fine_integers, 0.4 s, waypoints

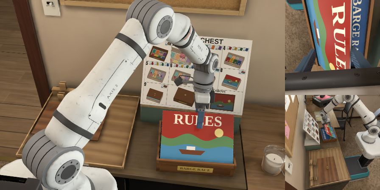R 486 -357 175, -25 -1 -97, 97 5 -25, 76. Base. Camera -395 -282 1007, 76 12 -64, 15 -99 0
48574,-35738,17546,-20349,-21420,2600,7560,0,0,0

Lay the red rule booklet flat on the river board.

51046,-35370,13046,-20563,-21642,2196,7544,1,5,0
